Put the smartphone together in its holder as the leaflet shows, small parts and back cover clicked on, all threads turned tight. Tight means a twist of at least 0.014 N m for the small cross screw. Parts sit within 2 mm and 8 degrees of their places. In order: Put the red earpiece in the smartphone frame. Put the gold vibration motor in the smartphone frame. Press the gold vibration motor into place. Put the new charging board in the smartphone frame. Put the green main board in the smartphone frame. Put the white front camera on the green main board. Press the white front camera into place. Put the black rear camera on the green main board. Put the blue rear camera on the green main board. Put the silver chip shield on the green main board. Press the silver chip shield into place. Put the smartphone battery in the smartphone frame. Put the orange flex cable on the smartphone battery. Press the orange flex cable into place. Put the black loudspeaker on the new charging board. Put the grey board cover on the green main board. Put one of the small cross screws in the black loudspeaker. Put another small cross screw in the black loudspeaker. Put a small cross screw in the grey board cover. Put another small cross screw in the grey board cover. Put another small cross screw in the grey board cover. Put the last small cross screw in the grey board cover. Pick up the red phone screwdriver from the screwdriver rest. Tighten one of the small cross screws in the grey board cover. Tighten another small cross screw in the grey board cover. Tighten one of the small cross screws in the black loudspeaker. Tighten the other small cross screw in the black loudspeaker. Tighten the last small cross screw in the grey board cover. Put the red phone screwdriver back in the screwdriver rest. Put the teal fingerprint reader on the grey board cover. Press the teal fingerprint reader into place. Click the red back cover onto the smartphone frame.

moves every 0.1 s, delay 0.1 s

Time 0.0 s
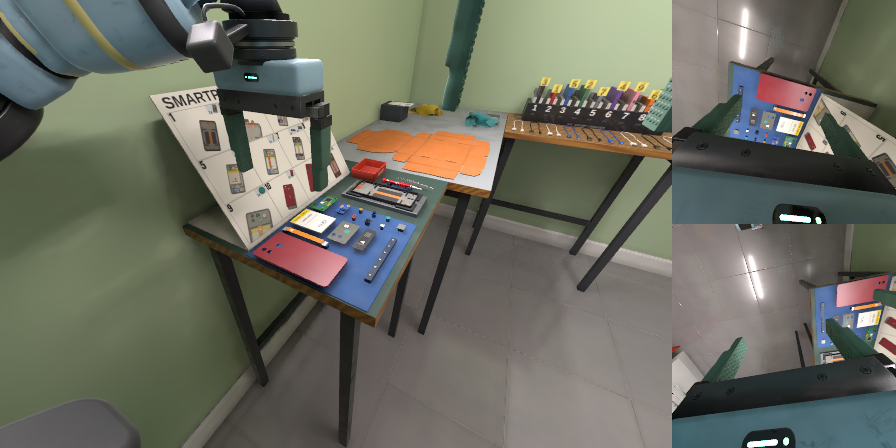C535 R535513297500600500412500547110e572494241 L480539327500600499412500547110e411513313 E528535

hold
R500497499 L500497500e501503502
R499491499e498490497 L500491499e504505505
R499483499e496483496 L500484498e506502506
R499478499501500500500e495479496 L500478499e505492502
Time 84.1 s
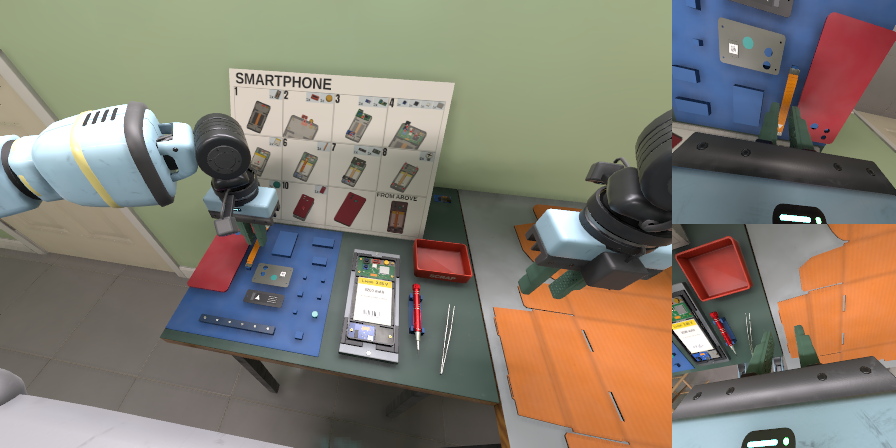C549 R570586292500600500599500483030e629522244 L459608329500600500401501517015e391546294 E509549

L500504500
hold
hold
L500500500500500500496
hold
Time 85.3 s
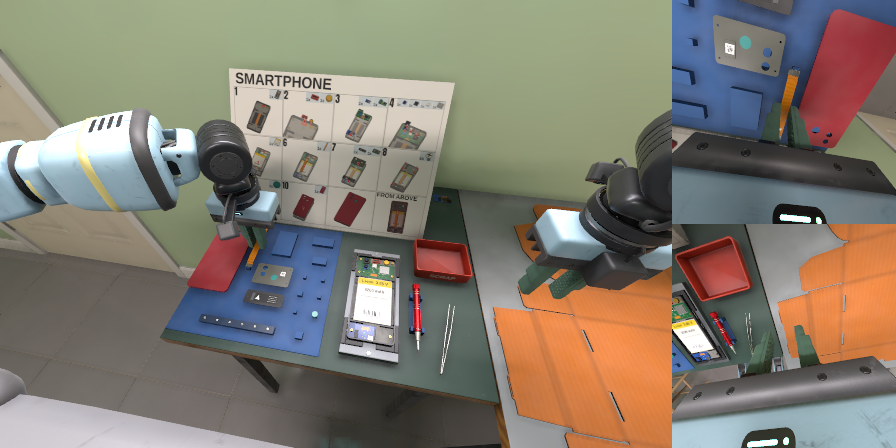C549 R570586292500600500599500483030e629522244 L459610329501600499401501517011e391547294 E509549

L504487498
L510485494
L523490487e514493508
L535496481e522495512
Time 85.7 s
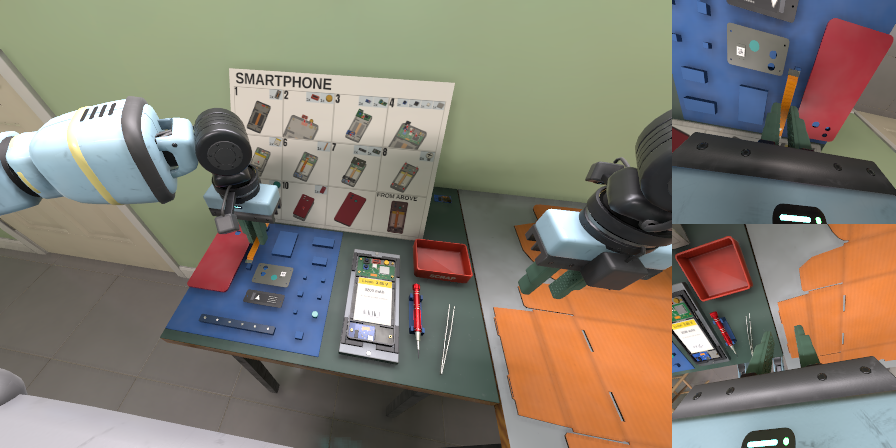C549 R570586292500600500599500483030e629522244 L462604327501600500401501516011e393544296 E509549

L543500477e528499514
L545501475e534501515
L546500474e536501514
L545500474e537501512
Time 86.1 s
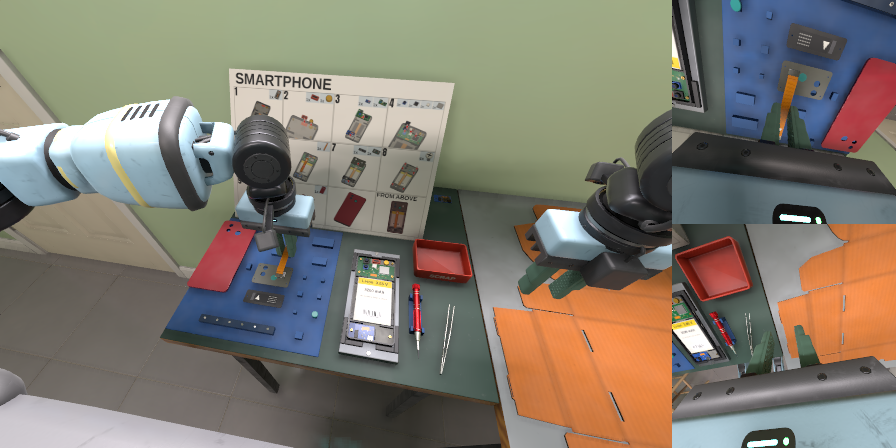C549 R570586292500600500599500483030e629522244 L478604319500600500401500517011e403544301 E509549

L545500475e539501510
L545500475e543501509
L544500476e542501507
R500500500 L541500478
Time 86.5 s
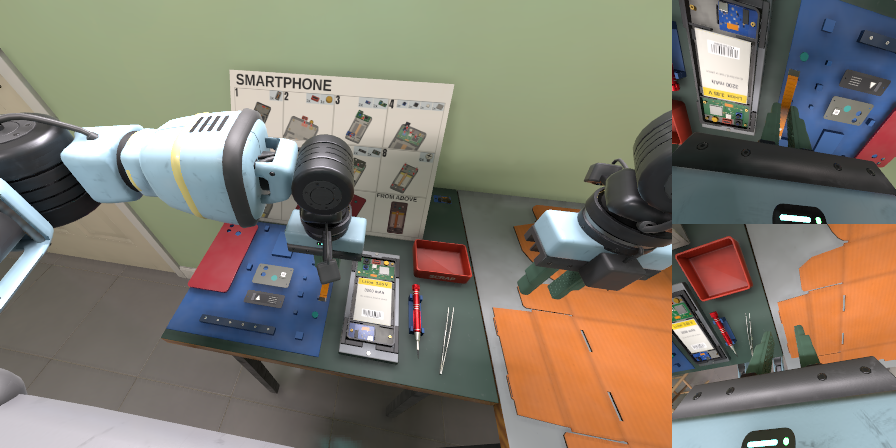C549 R570586292500600500599500483030e629522244 L500603306500600499401500517011e425544306 E509549

L533500482
L524502486
L514506492
L507509497
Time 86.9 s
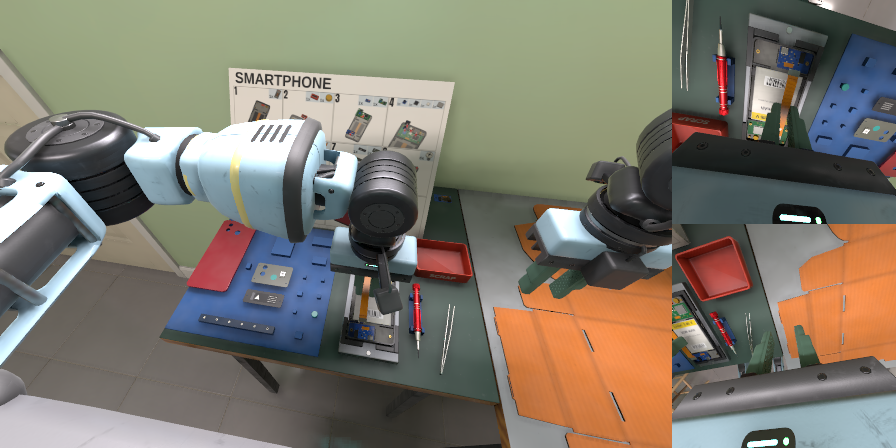C549 R570586292500600500599500483030e629522244 L512604300500600499401500517011e435545307 E509549

L502506499
hold
L500500500
hold
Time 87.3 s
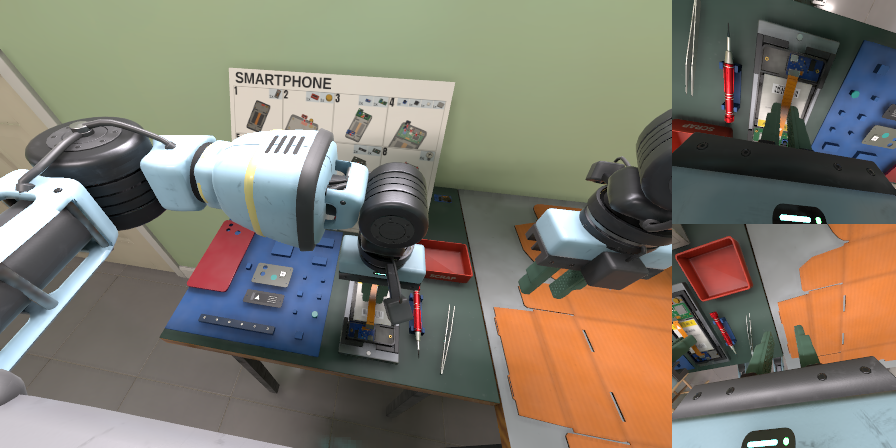C549 R570586292500600500599500483030e629522244 L513606299500600499401500517011e437546306 E509549

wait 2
L500502500
L500504500
L500504500499500500500
L500504500
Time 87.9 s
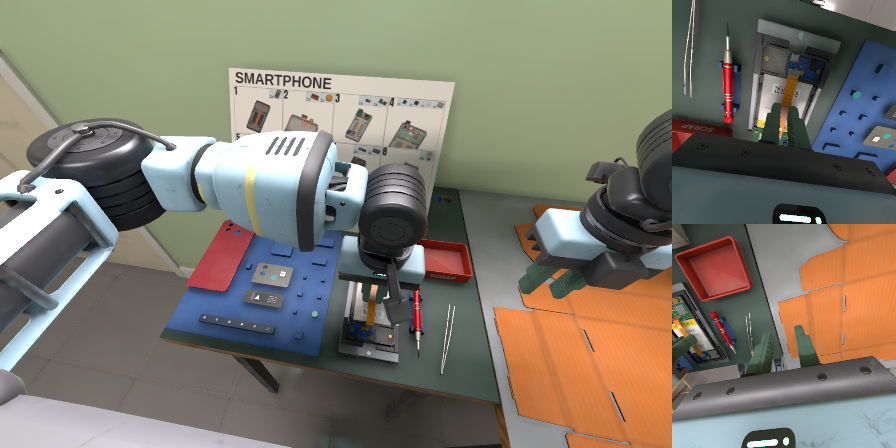C549 R570586292500600500599500483030e629522244 L513607299500600499401500517011e437547306 E509549

hold
hold
hold
L500500500500500500505
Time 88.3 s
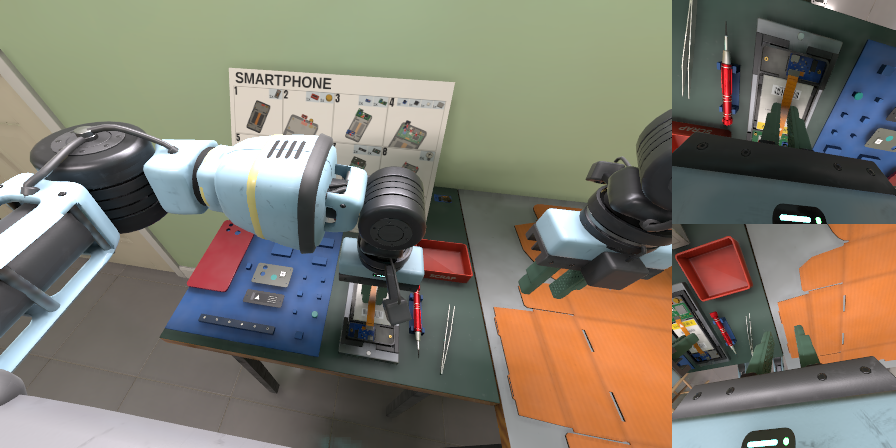C549 R570586292500600500599500483030e629522244 L514608299500600499401501517011e437547306 E509549

hold
hold
hold
L500499500
L500497500
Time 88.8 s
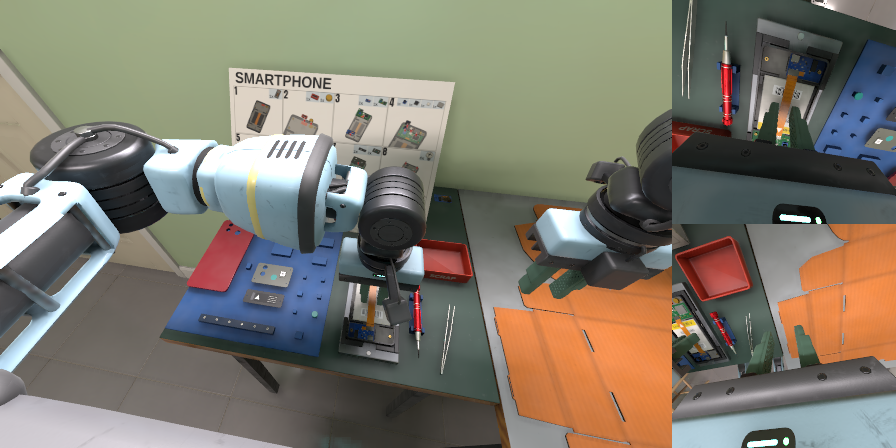C549 R570586292500600500599500483030e629522244 L514608299500600499401501517016e437547306 E509549

L503496499501500500500
L509498498
L511500498
L506502499
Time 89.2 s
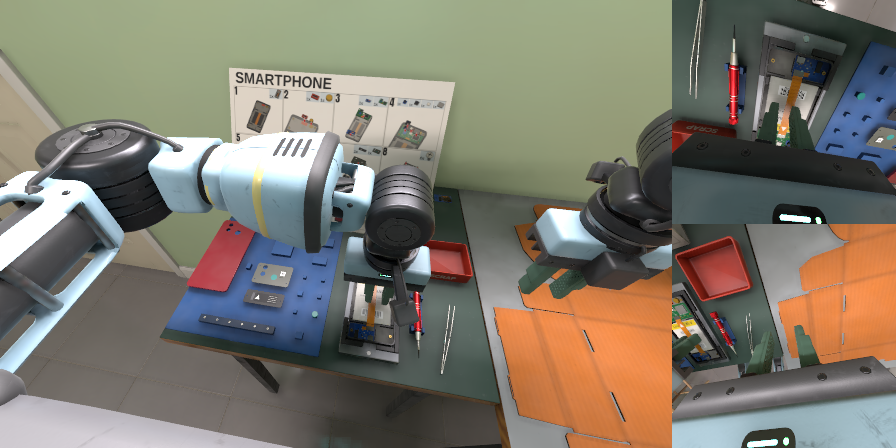C549 R570586292500600500599500483030e629522244 L516607298500600499401500517016e440547306 E509549

L501503500
L500504500
L500505500
L500506500
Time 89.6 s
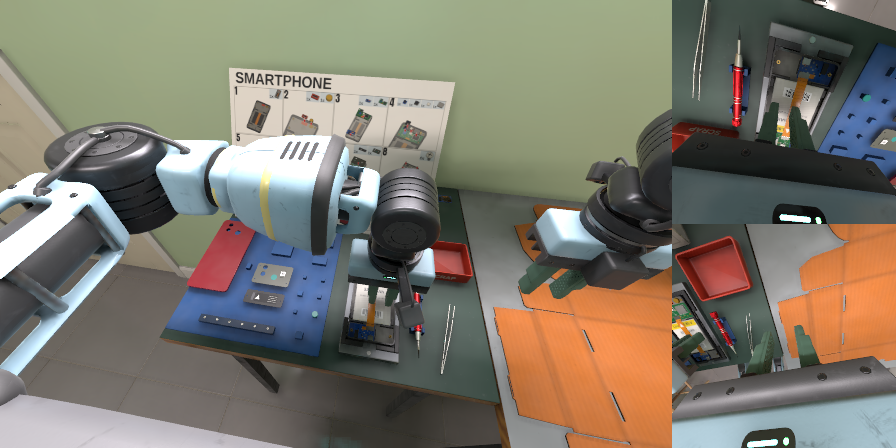C549 R570586292500600500599500483030e629522244 L517608298500600500401500517017e441548306 E509549

L500507500
hold
L500503500e500498500
L500495500
L500492500
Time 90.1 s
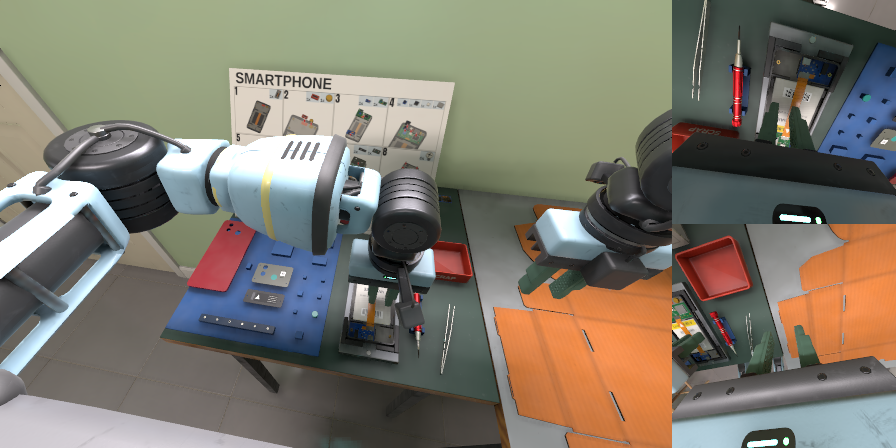C549 R570586292500600500599500483030e629522244 L517607298500600500401500517016e441547306 E509549

L500494500
hold
L500499500
hold
hold
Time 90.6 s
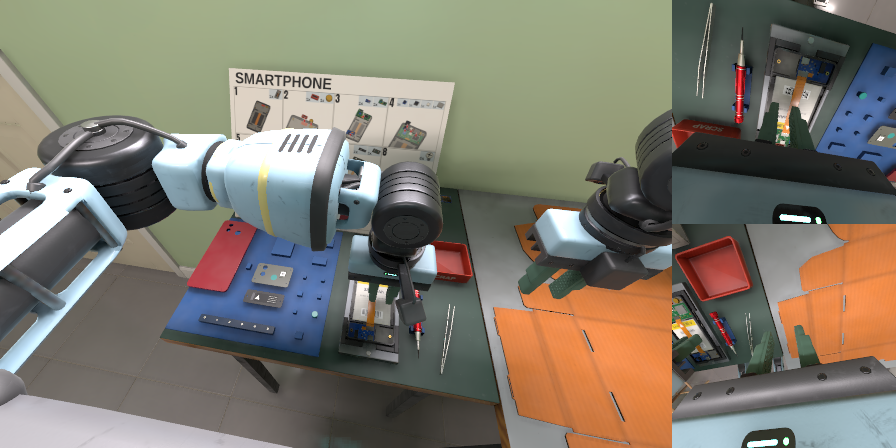C549 R570586292500600500599500483030e629522244 L517605298500600499401500517016e441546306 E509549

L500504500
L500508500
L500509500
L500508500
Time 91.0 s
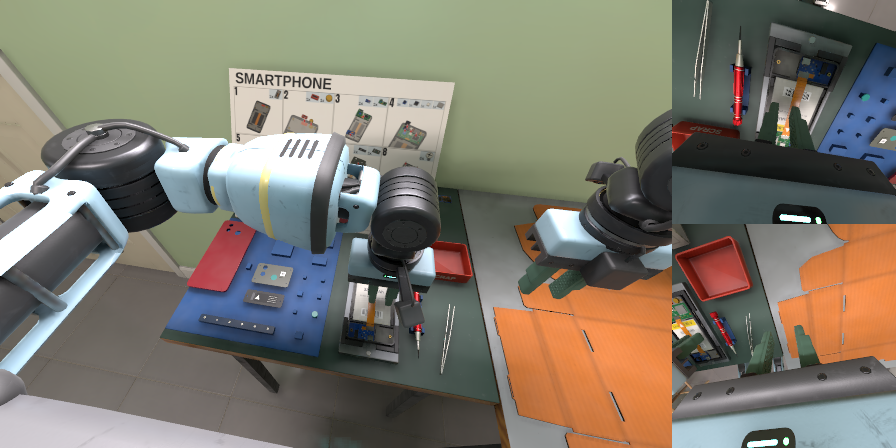C549 R570586292500600500599500483030e629522244 L517607298500600499401500516016e441547306 E509549

L499509500
L499511500
L499512500
L500510500
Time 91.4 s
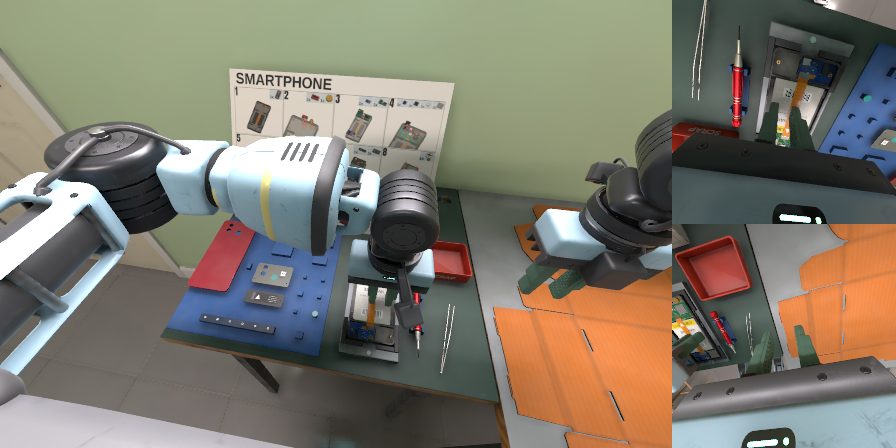C548 R570586292500600500599500483030e629522244 L517608298500600500401500516017e441547307 E509549

L500501500
L499493500
L500491500
hold
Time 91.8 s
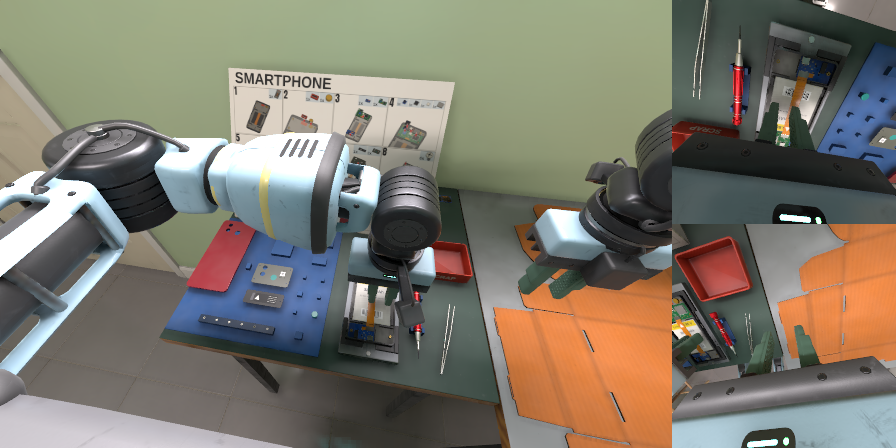C549 R570586292500600500599500483030e629522244 L517606298500600499401500516016e441547306 E509549

hold
hold
L497496500500503500515
L492492500500507500500
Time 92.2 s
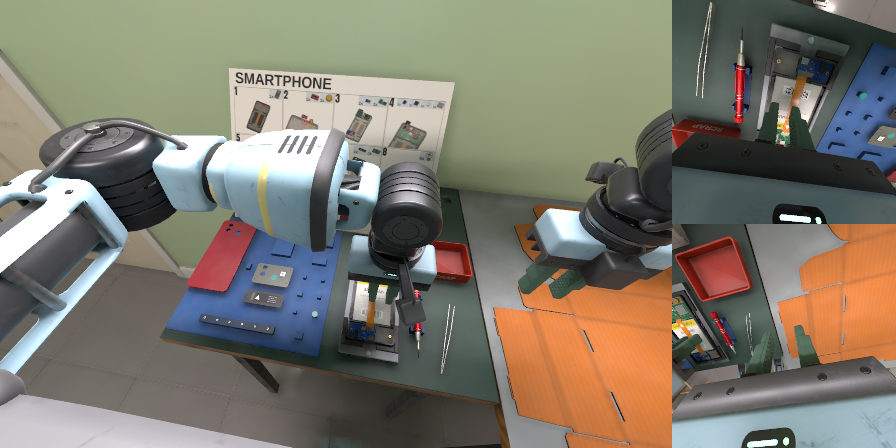C549 R570586292500600500599500483030e629522244 L516605298500600499402500518024e440546306 E509549

L485494501500513500500
L477498502500520500500e476495501
L468500502500529500500e467495500
L461500502500535500500e461496498
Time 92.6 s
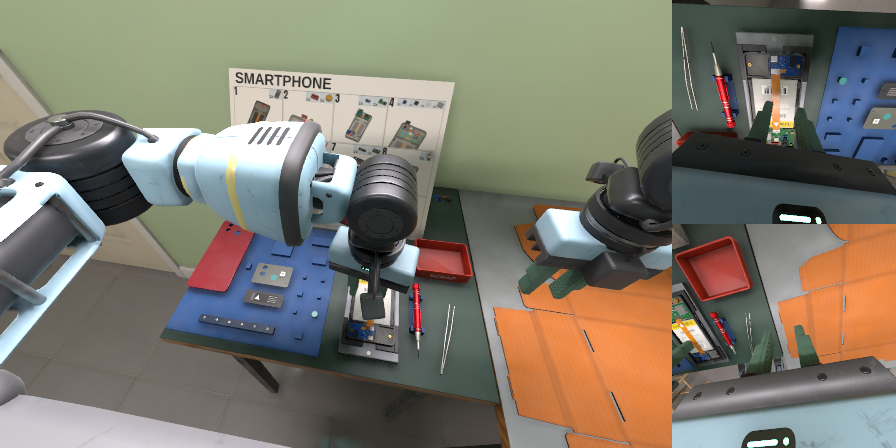C549 R570586292500600500599500483030e629522244 L509603298500600500409501541031e434544306 E509549

L458500501500537501500
L458500501500538501500
L458500502499538501500
L458501502499538500500
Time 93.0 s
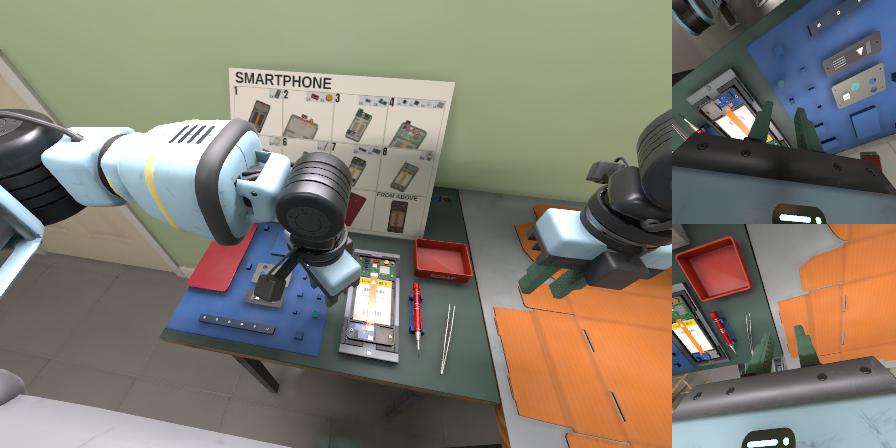C549 R570586292500600500599500483030e629522244 L488603299500600499450501587031e412543304 E509549

L458501501500538500500
L459500501500537500500e459497483
L465501501500533501500e466496484
L473503501500527501500e475498487
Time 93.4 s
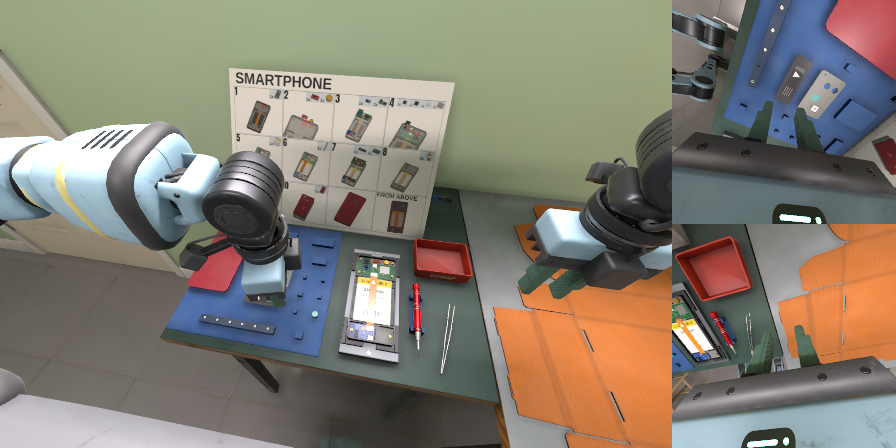C549 R570586292500600500599500483030e629522244 L473604300501600499496501600031e398544299 E509549

L483508501500516501500
L491510500500506500500
L497507500
hold
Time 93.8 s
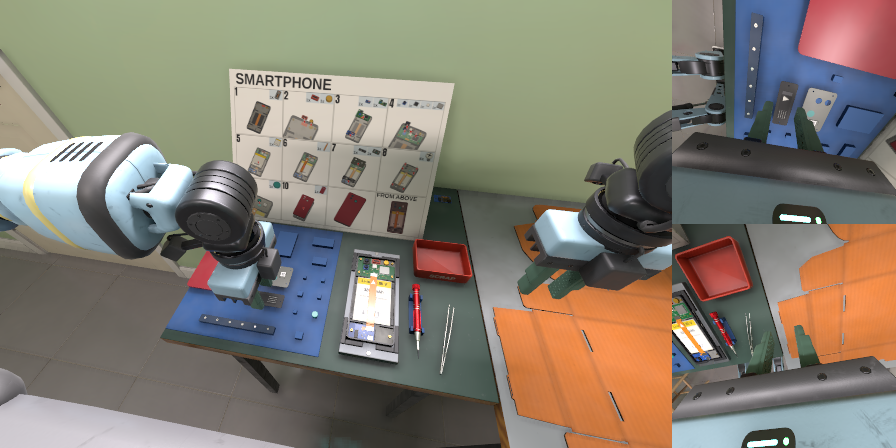C549 R570586292500600500599500483030e629522244 L466607300500600499517501599031e390544294 E509549

hold
hold
L500500500
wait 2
L500503500
L500506500
L500508500
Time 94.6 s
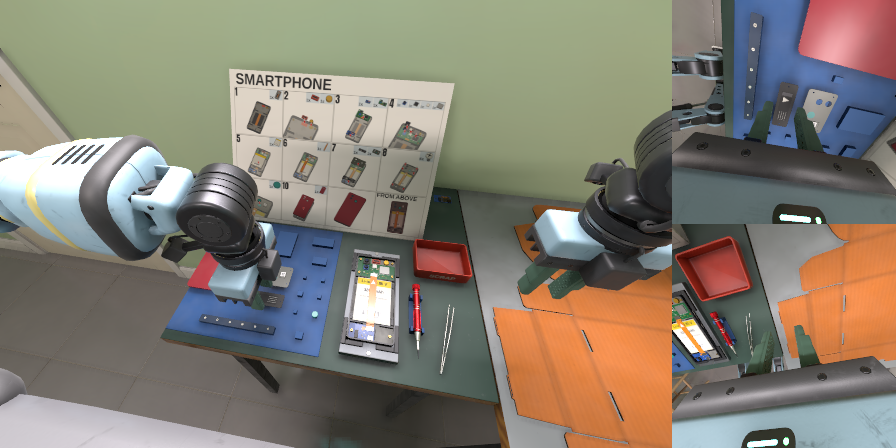C549 R570586292500600500599500483030e629522244 L466608300500600499516501599031e390545294 E509549

L500507500
L500504500
hold
hold
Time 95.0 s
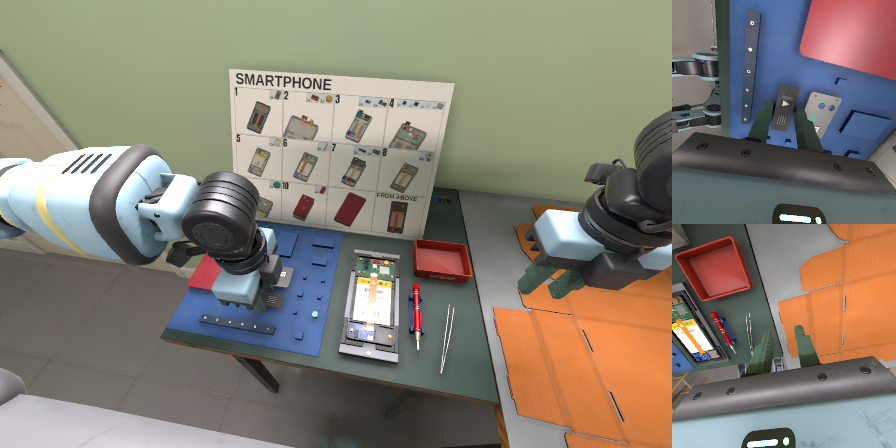C549 R570586292500600500599500483030e629522244 L466610300500600499516501599031e390547294 E509549

L500500500500500500497
hold
L500500500500500500497
hold
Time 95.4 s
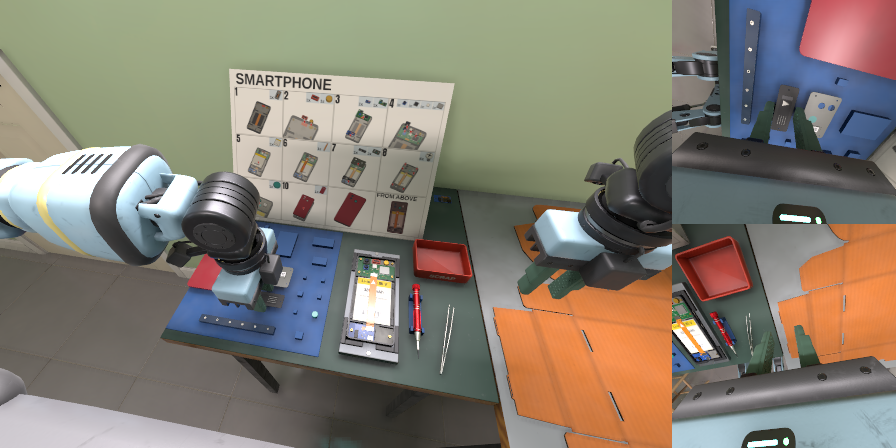C549 R570586292500600500599500483030e629522244 L466610300500600499516501599025e390547294 E509549

L500500500500500500497
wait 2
L500496500
L500491500
L502486499
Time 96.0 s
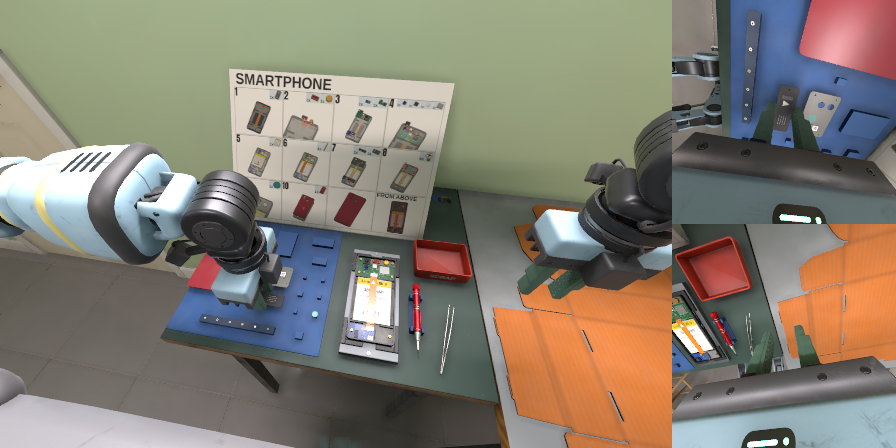C549 R570586292500600500599500483030e629522244 L466609300500600499516501599024e390546294 E509549

L507485498
L521489493
L535495489499500501500e536495519
L543498486498500501500e544498520
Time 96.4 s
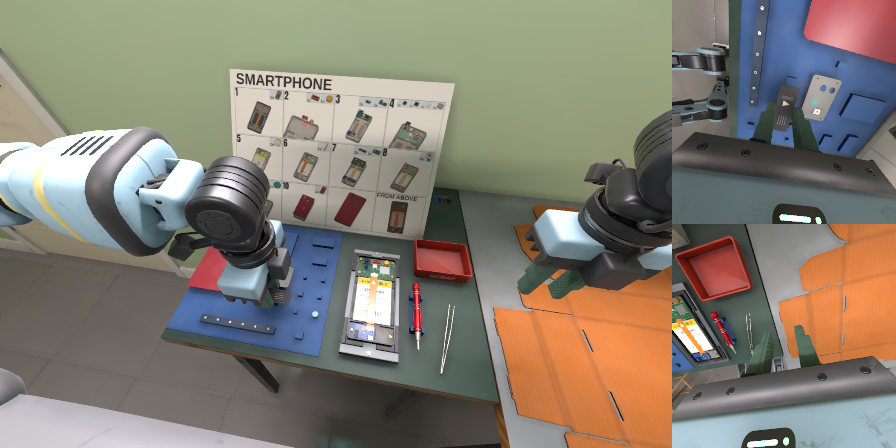C549 R570586292500600500599500483030e629522244 L473604298500600499516501599024e394544296 E509549

L546499485498500500500e547500518
L547500484e548501515
L547501483499500500500e549502512
L546499485499500500500
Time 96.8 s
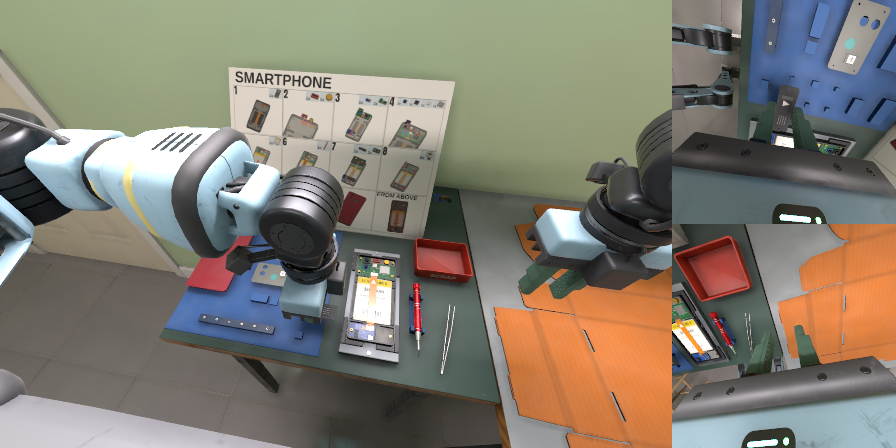C549 R570586292500600500599500483030e629522244 L492603291499600497516503599024e414543304 E509549

L542500486
L532500489499500499500
L523501492
L514505495
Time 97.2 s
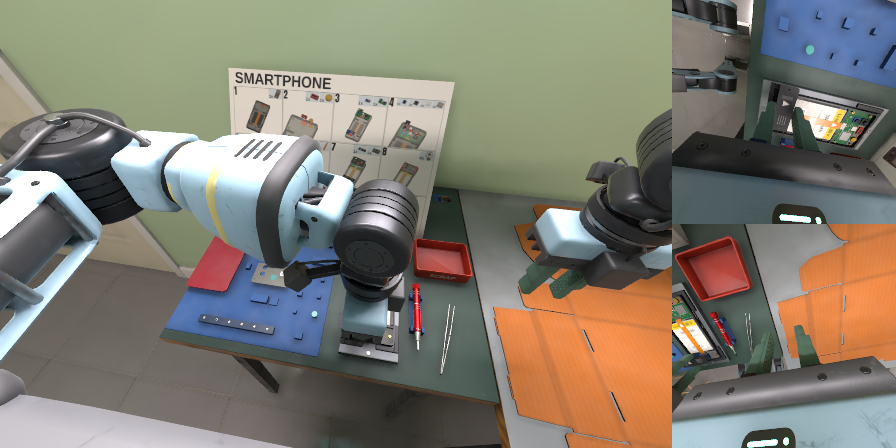C549 R570586292500600500599500483030e629522244 L508603286499600495516505599024e433544307 E509549

L508508497
hold
L501502500
L500500500
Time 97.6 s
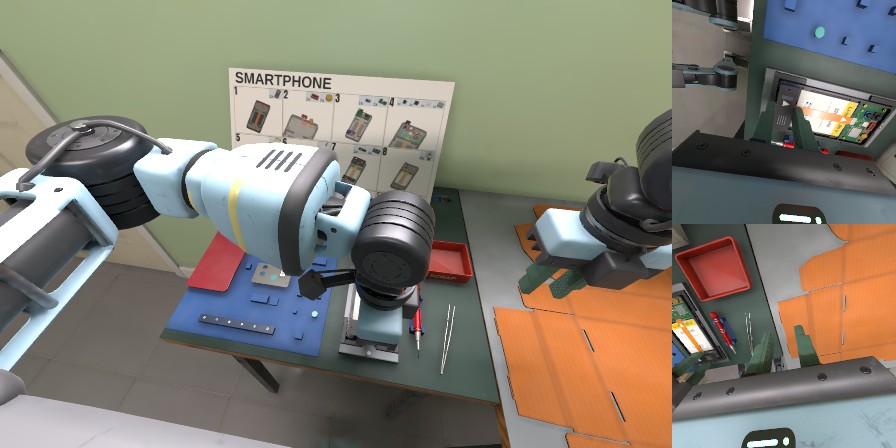C549 R570586292500600500599500483030e629522244 L512605285500600495516505599024e438546306 E509549

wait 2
L500502500
L500504500
L500504500
L500504500
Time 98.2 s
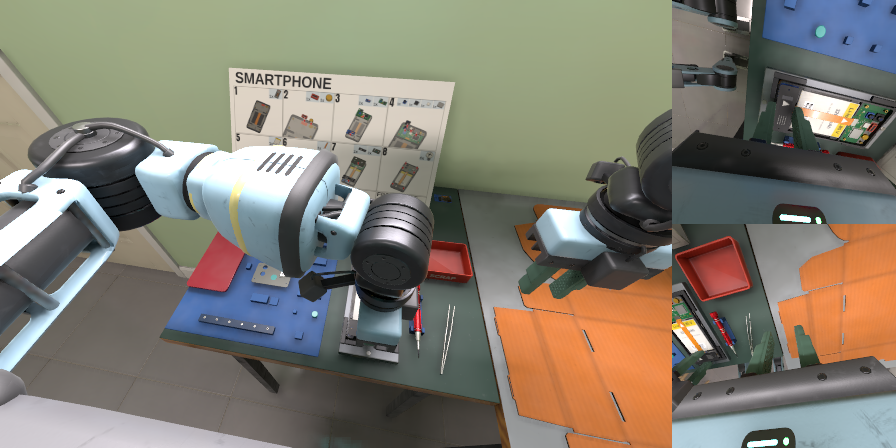C549 R570586292500600500599500483030e629522244 L512607285500600495516505599024e438547306 E509549

hold
hold
hold
L500500500500500500504
hold
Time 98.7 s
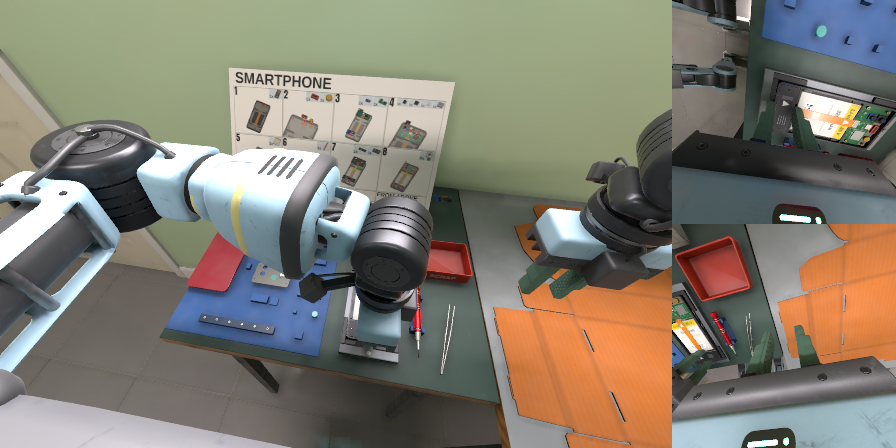C549 R570586292500600500599500483030e629522244 L512607285500600495516505599024e438547306 E509549

hold
hold
L500498500
L500493500
L500491500
